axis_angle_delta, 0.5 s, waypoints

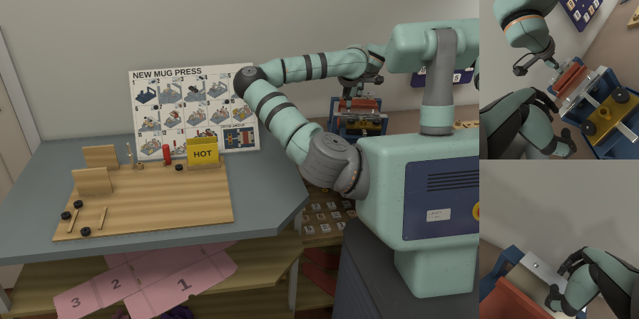R 682 -68 123, 1 6 -100, 95 -32 -1, 8, tips 14 23 91, 16 51 91, 5 38 53. L 498 43 174, 0 0 -100, -96 28 0, 19, tips 14 -18 91, 14 -61 91, 5 -36 62. Base. Camera -549 490 688, 84 -8 -54, -11 -99 -3

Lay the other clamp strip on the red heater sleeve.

right position: 0.0 0.0 -0.6; rotation: 0.24 0.97 0.01 5.4; gripper: 0.0; thumb: 0.1 0.8 -0.4; index: 0.0 -0.6 -0.2; middle: 0.0 0.0 0.0
left position: 0.0 0.0 0.0; gripper: 1.9; thumb: 0.0 0.0 0.0; index: 0.0 0.0 0.0; middle: 0.0 0.0 0.0
base: 0.0 0.0 0.0
